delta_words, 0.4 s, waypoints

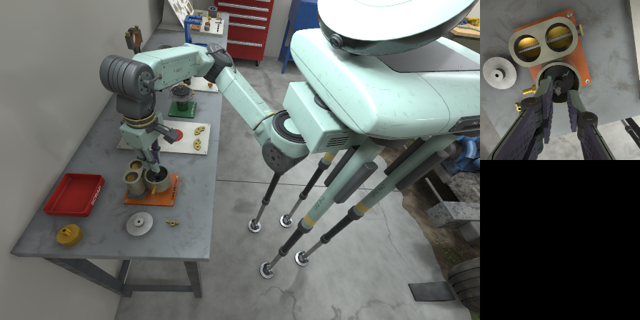R -182 477 370, 0 100 0, 31 0 95, 17. Base. Camera 1500, 9 77 64, 99 -11 0

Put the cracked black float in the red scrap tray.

R left 1 down 51 near 1 tipaway 0 B500500500
